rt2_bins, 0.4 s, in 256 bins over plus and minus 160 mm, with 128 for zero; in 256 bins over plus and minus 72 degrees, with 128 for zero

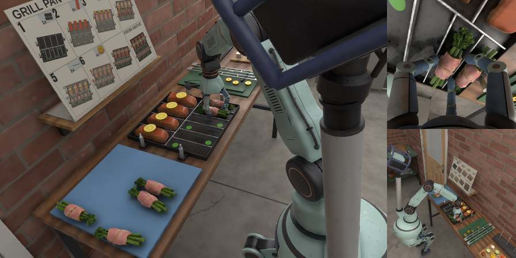R 359 -351 31, -1 -1 -100, -11 -99 1, 61, tips 0 -37 147, 34 19 146, -34 19 147. Base. Camera 24 550 692, 34 -71 -62, -93 -36 -10

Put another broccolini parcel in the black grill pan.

0 128 131 142 128 128 128 138 128 124 128 129 129 129 125 130 128 128 128 128
